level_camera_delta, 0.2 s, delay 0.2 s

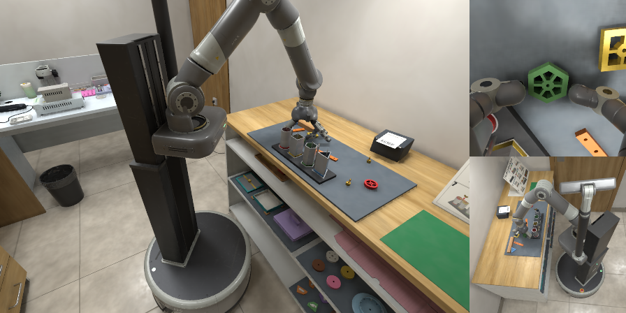R 302 579 959, 1 100 0, 100 -1 1, 44, tips 0 -35 158, 30 125 157, 0 32 160, -30 121 160. Base. Camera 605, -1 58 82, 100 2 0

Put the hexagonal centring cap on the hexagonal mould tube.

R500502500500500500499t500501500i500500501m500499500r500504496 B500500500
